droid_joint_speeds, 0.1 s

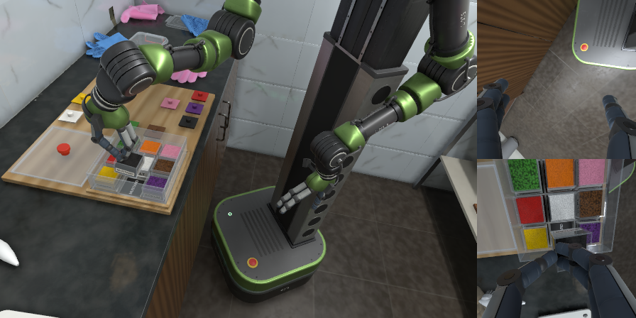R joints -35 31 73 -33 -88 -117, 595 72 1001, -6 3 -100, -85 53 7, 0, tips 0 -7 144, 12 6 146, -12 6 146. L joints 2 -50 111 -1 -80 -1, 122 222 787, 38 0 -93, -93 0 -38, 126, tips 0 75 145, 12 -74 147, -12 -74 147. Torso joints 746. Base. Camera 597 633 1537, -35 -61 -71, -91 39 12

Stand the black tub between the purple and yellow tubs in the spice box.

[0.01, -0.03, -0.33, -0.02, 0.31, 0.20, 1.00, 0.000, 0.000, 0.000, 0.000, 0.000, 0.000, 0.000, 0.000, 0.000, 0.00, 0.00, 0.00, 0.00, 0.00, 0.00, 0.00, 0.000, 0.000, 0.000, 0.000, 0.000, 0.000, 0.000, 0.000, 0.000, 0.000, 0.000, 0.000, 0.00]
